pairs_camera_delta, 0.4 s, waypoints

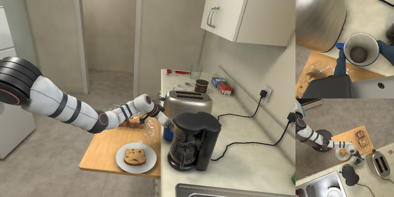R 104 122 953, 61 50 62, 45 43 -78, 79. Camera 667, 7 -89 -45

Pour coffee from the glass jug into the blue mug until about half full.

position x=-6 y=+1 z=+5 rotation rx=-0.1 ry=-0.5 rz=+0.0 grip=-14
